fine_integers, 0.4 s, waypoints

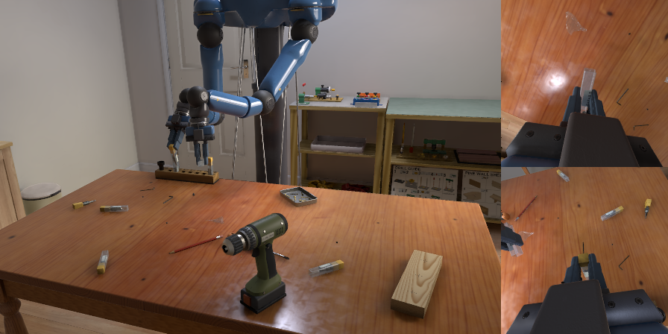R 544 -186 934, 71 -1 -71, -1 -100 0, 17. L 630 -25 912, 17 8 -98, 30 -95 -3, 16. Base. Camera 1895 616 1367, -89 -32 -32, -33 94 -3
54382,-18638,93408,29004,-131,12018,1662,62996,-2464,91249,-30384,-4679,-2820,1573,0,0,0

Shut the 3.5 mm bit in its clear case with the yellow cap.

54370,-18643,93411,29004,-127,12015,1273,62992,-2480,91264,-30384,-4680,-2823,2,-9476,-178,-3
